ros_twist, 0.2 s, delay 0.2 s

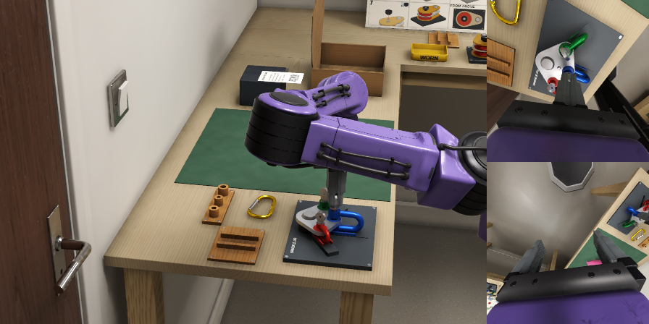R 344 -99 352, 0 0 -100, 0 100 0, 94. L 419 244 86, 0 1 -100, -43 -90 -1, 4. Camera -699 1032 839, 79 -42 -45, -47 -88 0

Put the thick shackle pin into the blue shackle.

right_twist: {linear: {x: 0.000, y: 0.000, z: 0.000}, angular: {x: 0.00, y: 0.00, z: 0.00}}
right_gripper: {position: 0.094}
left_twist: {linear: {x: 0.001, y: 0.001, z: -0.001}, angular: {x: 0.00, y: 0.00, z: 0.00}}
left_gripper: {position: 0.035}
